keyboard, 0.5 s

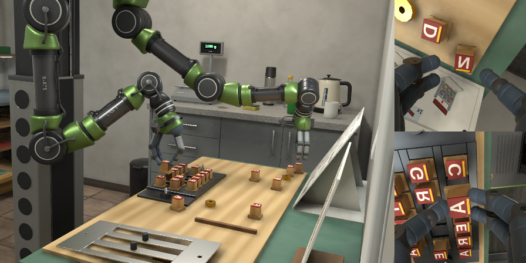R -79 346 1258, -4 100 2, -92 -4 39, 19, tips 0 -19 144, 12 16 146, -12 17 146. L 389 362 1487, -1 99 -14, 6 14 99, 44, tips 0 31 146, 12 -30 146, -12 -30 147. Base. Camera 442, 1 19 98, 100 -5 0

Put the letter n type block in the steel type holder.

R> f28 e1 x15 L> d1 f24 x18 thumb 0 -7 0 index 0 6 0 middle 0 6 0
